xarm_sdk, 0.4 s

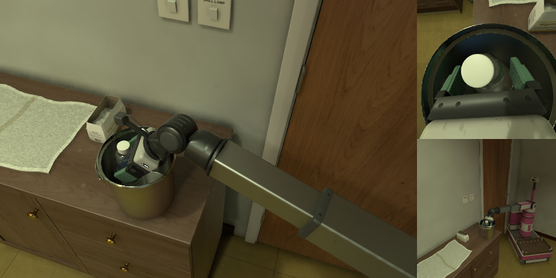R 562 -857 955, 59 -41 -69, -57 -82 0, 85. Camera 625 -305 1663, -30 -57 -77, -89 45 1
arm.set_servo_cartesian([561.8, -856.8, 955.2, -179.8, -46.2, -34.9])
arm.set_gripper_position(773)

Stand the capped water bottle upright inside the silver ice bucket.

arm.set_servo_cartesian([561.0, -855.6, 979.6, -180.2, -46.3, -34.7])
